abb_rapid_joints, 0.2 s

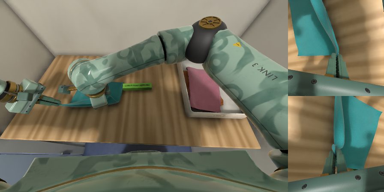R joints 101 -13 -102 92 98 -81 20, 382 184 85, 19 24 -95, 90 35 27, 6. L joints 71 97 -76 126 112 -66 -77, 374 376 83, 19 -30 -93, -83 46 -32, 3. Torso joints 267. Base. Camera 163 -2 485, 50 -2 -87, -3 -100 0
T_ROB_R: MoveAbsJ [101.0,-12.5,-101.7,92.1,97.6,-80.6,19.9], vmax, fine, tool0;
T_ROB_R: g_MoveTo 5.8;
T_ROB_L: MoveAbsJ [70.7,97.0,-76.5,126.4,112.3,-66.5,-76.6], vmax, fine, tool0;
T_ROB_L: g_MoveTo 3.4;
Set_torso [267.0];
Set_base [0.0,0.0,0.0];

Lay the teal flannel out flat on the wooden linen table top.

T_ROB_R: MoveAbsJ [99.4,-13.1,-102.8,93.0,96.2,-79.9,18.8], vmax, fine, tool0;
T_ROB_R: g_MoveTo 4.0;
T_ROB_L: MoveAbsJ [69.2,98.5,-78.5,127.4,110.5,-63.6,-80.7], vmax, fine, tool0;
T_ROB_L: g_MoveTo 5.6;
